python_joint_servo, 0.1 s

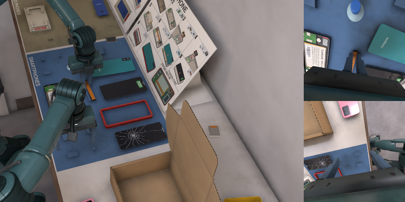R joints 145 66 -123 125 -63 94 -36, 330 -275 133, -1 -1 -100, -100 0 0, 92. L joints 118 18 -120 97 -64 68 -19, 445 54 19, -1 -1 -100, 100 6 -1, 11. Torso joints 246. Base. Camera 210 -1015 1151, 28 60 -75, 94 -35 8
right.servo_j([2.529, 1.146, -2.142, 2.183, -1.097, 1.647, -0.626])
right.gripper.move(0.092)
left.servo_j([2.054, 0.313, -2.099, 1.698, -1.119, 1.182, -0.340])
left.gripper.move(0.011)
torso.move(0.246)
base.move(0.000, 0.000, 0.000)

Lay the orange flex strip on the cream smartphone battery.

left.servo_j([2.104, 0.349, -2.072, 1.763, -1.098, 1.213, -0.330])
left.gripper.move(0.009)
